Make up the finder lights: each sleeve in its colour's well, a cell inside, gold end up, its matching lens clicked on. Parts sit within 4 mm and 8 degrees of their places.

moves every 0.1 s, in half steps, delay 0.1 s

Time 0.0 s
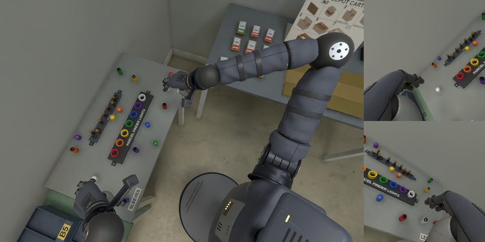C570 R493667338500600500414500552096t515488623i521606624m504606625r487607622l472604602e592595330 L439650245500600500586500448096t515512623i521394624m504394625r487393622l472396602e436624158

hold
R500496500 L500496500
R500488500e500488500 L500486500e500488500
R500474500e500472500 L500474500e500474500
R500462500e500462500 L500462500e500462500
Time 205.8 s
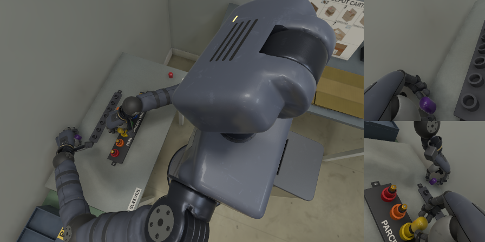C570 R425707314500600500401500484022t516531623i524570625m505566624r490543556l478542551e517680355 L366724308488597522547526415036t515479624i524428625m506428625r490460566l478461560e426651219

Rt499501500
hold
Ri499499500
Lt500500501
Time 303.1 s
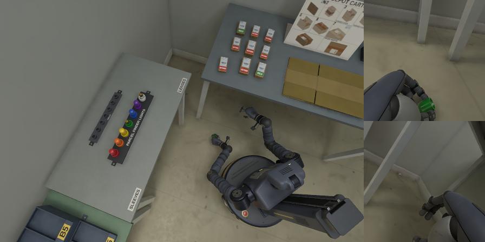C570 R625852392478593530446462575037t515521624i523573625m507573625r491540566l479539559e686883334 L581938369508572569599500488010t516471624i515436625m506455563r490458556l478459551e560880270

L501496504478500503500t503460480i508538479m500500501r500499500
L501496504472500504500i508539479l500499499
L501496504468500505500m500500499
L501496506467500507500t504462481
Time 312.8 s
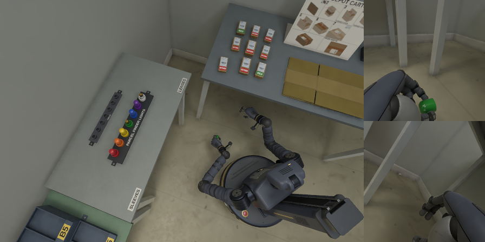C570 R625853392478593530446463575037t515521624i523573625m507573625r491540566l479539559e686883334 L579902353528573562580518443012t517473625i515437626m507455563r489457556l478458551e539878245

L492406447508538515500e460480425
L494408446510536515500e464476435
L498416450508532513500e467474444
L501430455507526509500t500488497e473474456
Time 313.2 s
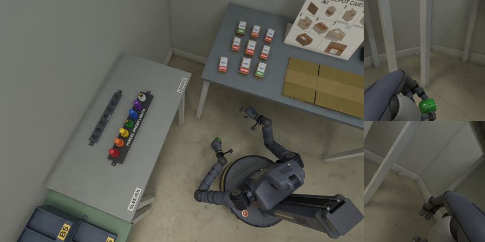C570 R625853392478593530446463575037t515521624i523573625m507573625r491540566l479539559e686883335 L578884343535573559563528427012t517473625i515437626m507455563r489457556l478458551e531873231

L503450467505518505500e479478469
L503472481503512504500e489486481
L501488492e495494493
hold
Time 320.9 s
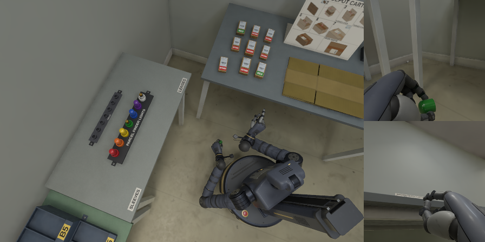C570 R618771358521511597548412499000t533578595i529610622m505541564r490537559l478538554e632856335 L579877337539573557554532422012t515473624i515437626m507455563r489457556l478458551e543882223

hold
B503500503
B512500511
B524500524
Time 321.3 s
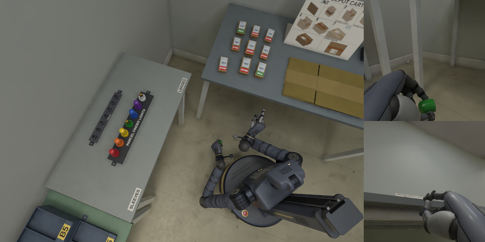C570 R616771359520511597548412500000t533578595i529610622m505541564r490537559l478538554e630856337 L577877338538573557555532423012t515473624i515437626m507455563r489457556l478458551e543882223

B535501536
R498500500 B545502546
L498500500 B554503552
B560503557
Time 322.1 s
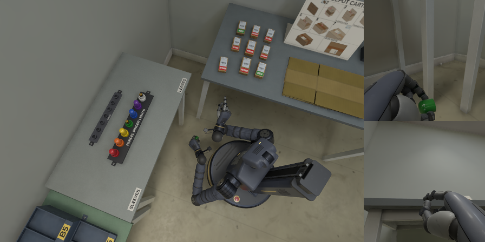C570 R550771379488511599545412515000t533578595i529610622m505541564r490537559l478538554e571856362 L520877347518573566577532445012t515473624i515437626m507455563r489457556l478458551e525882227

B557503554
B550503547
Lt502488497 B542502540
B531501530
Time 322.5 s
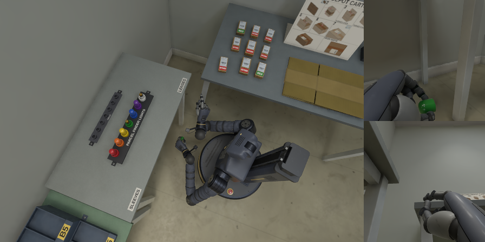C570 R518771381473511596543412522000t533578595i529610622m505541564r490537559l478538554e542856367 L493877345507573568584532457012t515473624i515437626m507455563r489457556l478458551e516882226

R502500502 B519501518
B508501508
L502500502
hold
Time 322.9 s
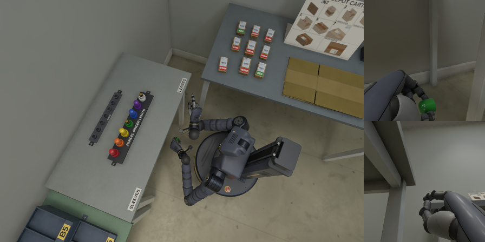C570 R511771382470511595542412523000t533578595i529610622m505541564r490537559l478538554e535856368 L488877344505573568586532460012t516473624i515437626m507455563r489457556l478458551e514882227

hold
hold
B503500502
B510500508
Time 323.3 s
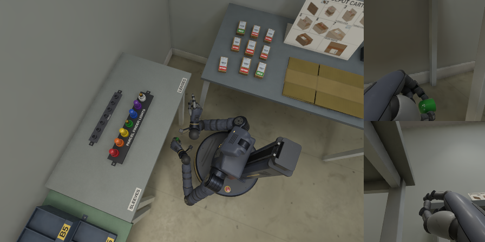C570 R510771382470511595542412523000t533578595i529610622m505541564r490537559l478538554e535856368 L487877344505573569586532460012t516473624i515437626m507455563r489457556l478458551e514882227

B521500516
B532501524
B543501530
B551501536
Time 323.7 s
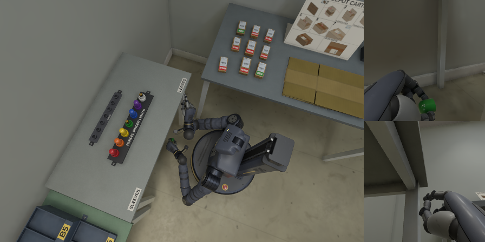C570 R493771381463511592540412526000t533578595i529610622m505541564r490537559l478538554e518856370 L473877342500573569589532466012t516473624i515437626m507455563r489457556l478458551e508882227

R498500500 B557502542
L500500498 B562503549
B565503551
B566503550
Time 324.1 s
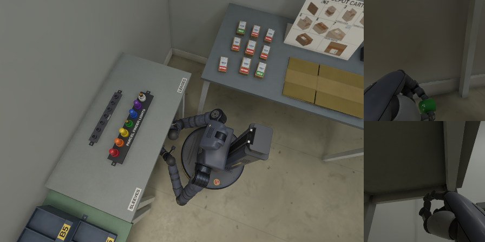C570 R458771377450511586536412532000t533578595i529610622m505541564r490537559l478538554e484856370 L443877336490573568592532479012t516473624i515437626m507455563r489457556l478458551e495882227

B565503550
R500500498 B563503549
B558502545
B551502540
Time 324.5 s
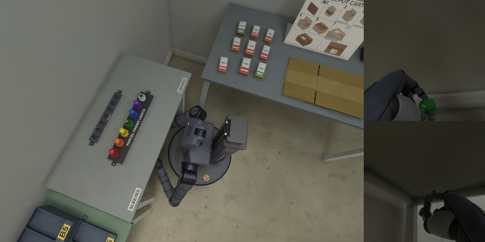C570 R423771368438511578531412537000t533578595i529610622m505541564r490537559l478538554e450856364 L415877325480573566595532493012t516473624i515437626m507455563r489457556l478458551e481882224

B542502534
B533501526
R502500502 B523501516
R503500504 L500498502 B512500509
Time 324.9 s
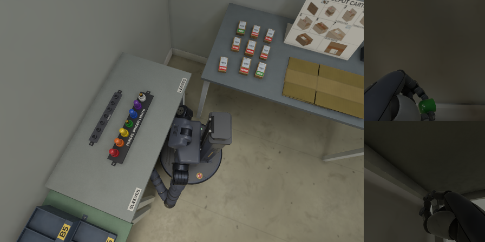C570 R403771361432511572528412539000t533578595i529610622m505541564r490537559l478538554e431856359 L399877317475573564595532501012t516473624i515437626m507455563r489457556l478458551e474882222

hold
hold
hold
hold
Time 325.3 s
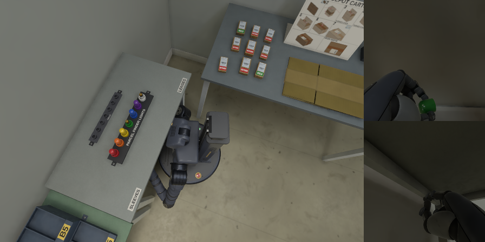C570 R404771361432511572528412539000t533578595i529610622m505541564r490537559l478538554e431856359 L399877317475573564595532501012t516473624i515437626m507455563r489457556l478458551e473882223

hold
hold
hold
hold
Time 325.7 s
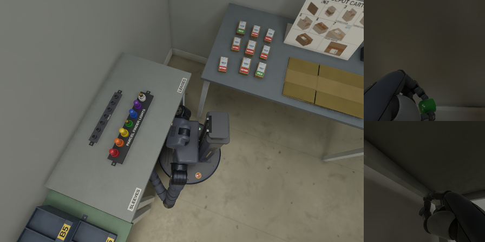C570 R403771360432511572528412539000t533578595i529610622m505541564r490537559l478538554e430856359 L399877316475573564595532501012t516473624i515437626m507455563r489457556l478458551e474882222

hold
B500500502
B500500505
B500500509
B500500512
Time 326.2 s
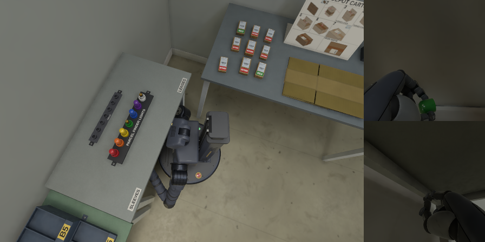C570 R403771359431511571527412540000t533578595i529610622m505541564r490537559l478538554e430856358 L399877315474573563595532503012t516473624i515437626m507455563r489457556l478458551e475882222

B500500514
B500500515
B500500516
B500500516
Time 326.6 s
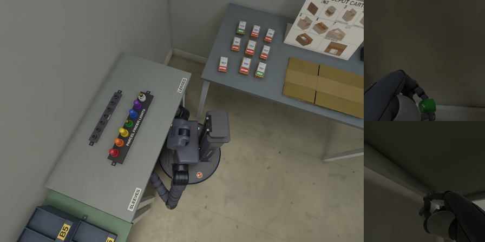C570 R401771354427511568525412541000t533578595i529610622m505541564r490537559l478538554e428856354 L399877310471573562595532507012t516473624i515437626m507455563r489457556l478458551e479882220

B500500515
B500500513
B500500510
B500500507
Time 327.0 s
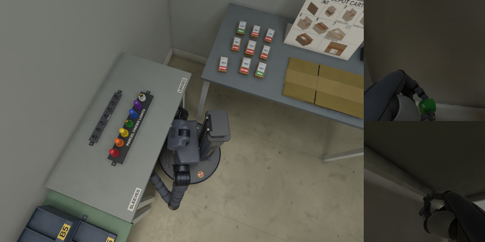C570 R400771349425511565524412542000t533578595i529610622m505541564r490537559l478538554e427856351 L400877305468573561594532511012t516473624i515437626m507455563r489457556l478458551e483882219

B500500504
hold
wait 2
Lt500488497
hold
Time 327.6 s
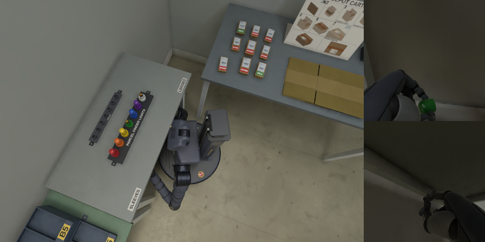C570 R400771348424511564523412542000t533578595i529610622m505541564r490537559l478538554e427856350 L400877304468573561594532511012t516473624i515437626m507455563r489457556l478458551e484882219

hold
hold
hold
hold
hold
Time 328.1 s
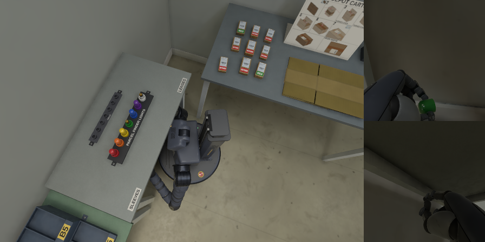C570 R400771349424511565523412542000t533578595i529610622m505541564r490537559l478538554e427856350 L400877304468573561594532511012t515473624i515437626m507455563r489457556l478458551e484882219

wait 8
B499500500
B495500500
B493500500
hold
B499500503
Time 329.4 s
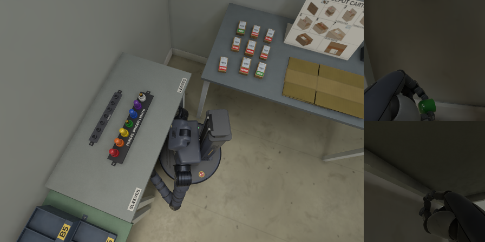C570 R402771349424511565523412542000t533578595i529610622m505541564r490537559l478538554e429856350 L402877305468573561594532511012t515473624i515437626m507455563r489457556l478458551e486882219

Lt502488497 B500500507
B500500511
B499500514
B499500514
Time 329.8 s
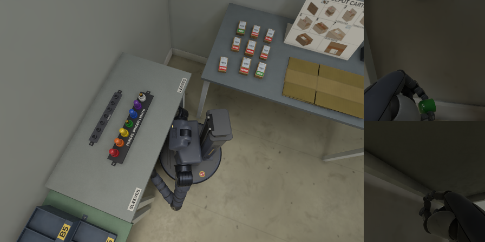C570 R401771346423511563522412542000t533578595i529610622m505541564r490537559l478538554e428856348 L402877302467573560594532513012t515473624i515437626m507455563r489457556l478458551e489882218

B500500513
B500500509
B500500505
hold
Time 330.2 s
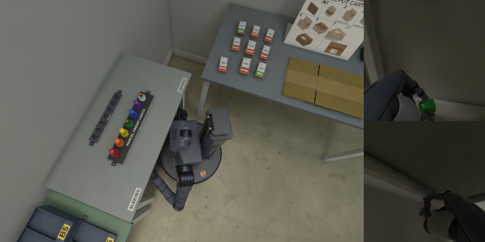C570 R401771342421511560521412543000t533578595i529610622m505541564r490537559l478538554e427856345 L403877298465573559593532517012t515473624i515437626m507455563r489457556l478458551e492882217

hold
hold
hold
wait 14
B499500503
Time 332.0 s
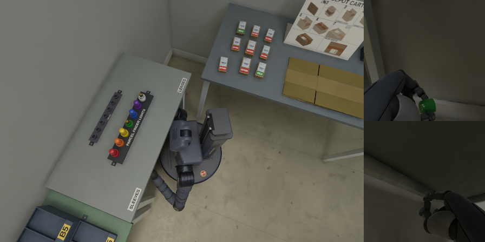C570 R400771342421511560521412543000t533578595i529610622m505541564r490537559l478538554e427856345 L403877298465573559593532517012t515473624i515437626m507455563r489457556l478458551e492882217

B493500514
B483500532
R502498498 L502498498 B476499547
B475499552
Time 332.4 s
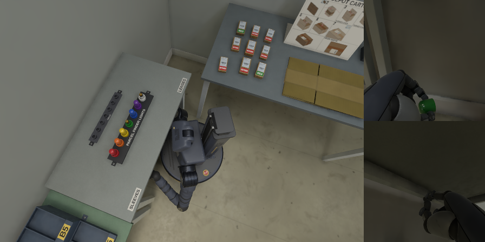C570 R405771334416511554517412545000t533578595i529610622m505541564r490537559l478538554e432856339 L411877290460573556592532524012t515473624i515437626m507455563r489457556l478458551e507882217

B479499542
B488500523
B502500506
R498502502 L498502502 B518500498
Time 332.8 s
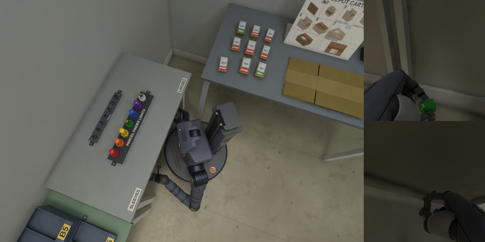C570 R410771325412511546514412546000t533578595i529610622m505541564r490537559l478538554e436856332 L420877281455573552589532532012t515473624i515437626m507455563r489457556l478458551e521882217

B530500497
B533500498
B525500498
hold
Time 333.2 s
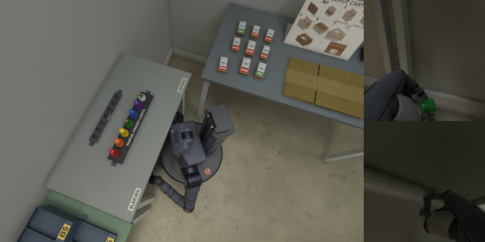C570 R398772322412511547513412546000t533578595i529610622m505541564r490537559l478538554e424856329 L407877279456573552589532532012t515473624i515437626m507455563r489457556l478458551e508882214

hold
hold
hold
hold
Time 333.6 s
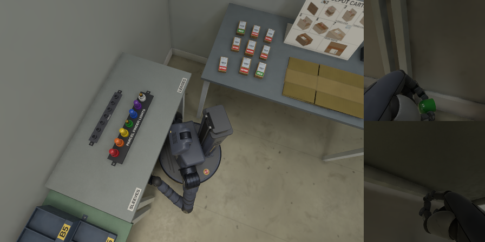C570 R398771322412511547514412546000t533578595i529610622m505541564r490537559l478538554e424856329 L407877279456573552589532531012t515473624i515437626m507455563r489457556l478458551e508882214

R501500518496506501500e484492517
R502502538494514503500e465480538
R503502560490520503500e449468560
R504504576486526504500e444458573
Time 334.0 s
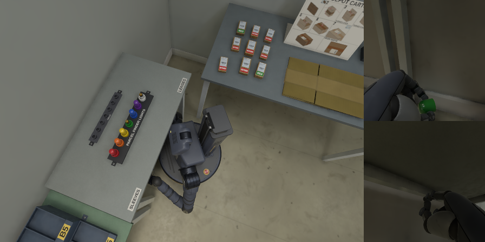C570 R398772330417511554519414548000t533578595i529610622m505541564r490537559l478538554e417852337 L407877279456573552589532531012t515473624i515437626m507455563r489457556l478458551e508882214

R507504584485528506500e466478558
R510504581485528506500
R514504579485528506500
R520506580483528507500
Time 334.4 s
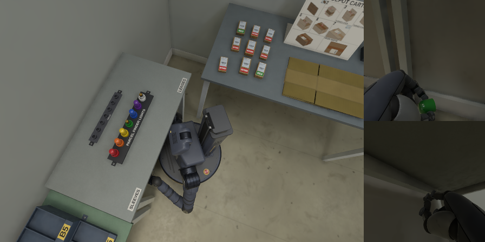C570 R400773348429515568534421552000t533578595i529610622m505541564r490537559l478538554e412850347 L407877279456573552589532531012t515473624i515437626m507455563r489457556l478458551e508882214

R522508578483528509500
R525506573483526509500
R527506571483526509500e490492538
R529506570483526511500e490490542
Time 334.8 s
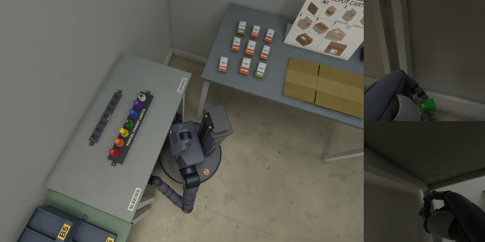C570 R406775365442521579549431554000t533578595i529610622m505541564r490537559l478538554e410849355 L407877279456573552589532531012t515473624i515437626m507455563r489457556l478458551e508882214

R531508568483526511500e492494540
R534510564481526511500e493494533
R536512561482524513500
R537510559482524513500e499502518
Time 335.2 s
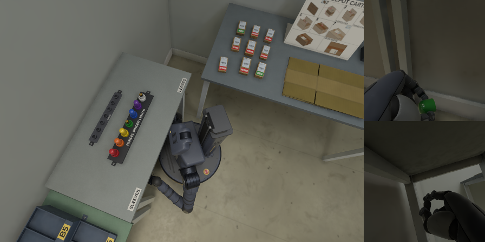C570 R414777382457528586566445551000t533578595i529610622m505541564r490537559l478538554e408848363 L407877279456573552589532531012t515473624i515437626m507455563r489457556l478458551e508882214

R539512557482524513500e503508504
R539514555482524513500e503506506
R540516552482524513500e502506502
R542516550482524513500e500504502
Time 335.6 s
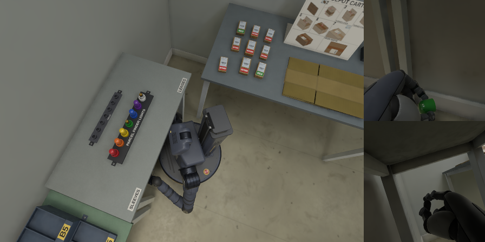C570 R422780392468536588578457546000t533578595i529610622m505541564r490537559l478538554e408849364 L407877279456573552589532531012t515473624i515437626m507455563r489457556l478458551e508882214

R542518548482522513500e498496510
R544518548482522513500e495492519
R543520544482522513500e497492509
R543522542482522513500e498494498
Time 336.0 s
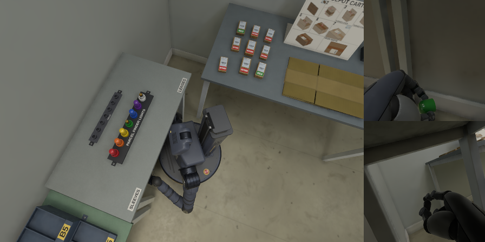C570 R432785403479546586588471537000t533578595i529610622m505541564r490537559l478538554e408848366 L407877279456573552589532531012t515473624i515437626m507455563r489457556l478458551e508882214

R545524542480522513500e497492494
R543524540479522511500e494488501
R537520531483518509500
R526516522489512508500
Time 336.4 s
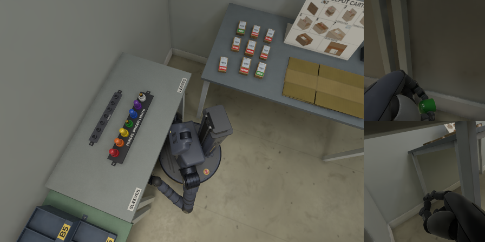C570 R441790411487557581595483527000t533578595i529610622m505541564r490537559l478538554e407846366 L407877279456573552589532531012t515473624i515437626m507455563r489457556l478458551e508882214

R514508512495506505500
R505502503498502500500
hold
hold
R507506507496504501500
